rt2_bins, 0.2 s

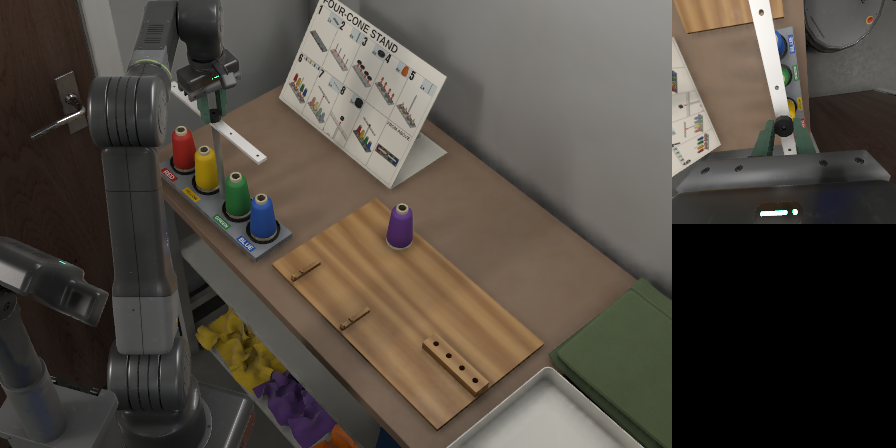R 603 98 260, 0 0 -100, -81 59 0, 26. Base. Camera -595 -490 1469, 63 18 -76, 28 -96 1

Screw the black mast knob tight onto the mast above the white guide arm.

0 129 128 128 128 128 79 209 128 128 128
